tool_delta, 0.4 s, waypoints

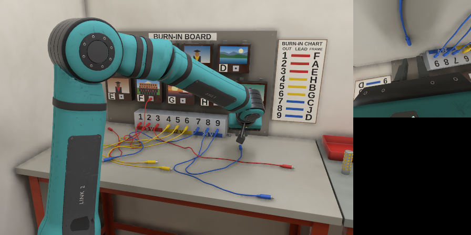R 243 408 1074, 8 70 71, -99 -1 11, 24. Camera 1277, 0 30 95, 100 1 0

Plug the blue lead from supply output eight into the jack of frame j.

R541501537500481500500
